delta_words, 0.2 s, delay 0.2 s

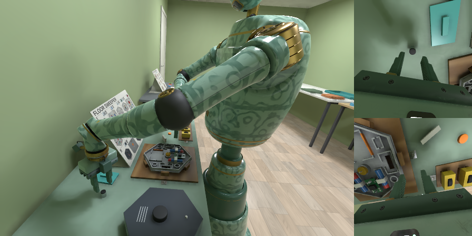R 22 430 805, -1 100 -1, 4 1 100, 38. L -236 452 442, 2 100 0, 54 -1 84, 40. Base. Camera 512, 2 38 92, 100 -6 0

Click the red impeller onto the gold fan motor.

R left 17 down 1 away 113 tipaway 0 L left 3 down 1 away 1 tipleft 1 B500500500
